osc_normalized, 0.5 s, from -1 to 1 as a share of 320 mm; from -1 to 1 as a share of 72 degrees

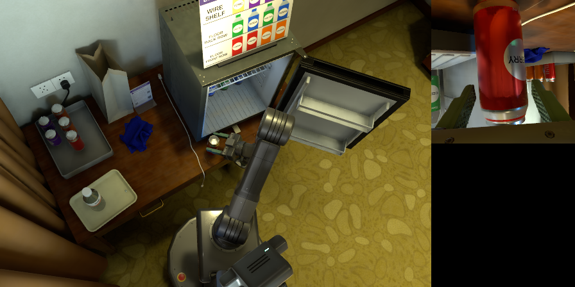R 443 49 866, 41 83 -38, -90 44 0, 68. Base. Camera -166 204 2343, 38 -10 -92, -6 -99 9

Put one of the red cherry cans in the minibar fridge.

[0.002, -0.001, -0.002, -0.061, 0.041, -0.222, -0.24, 0.000, 0.000, 0.000]
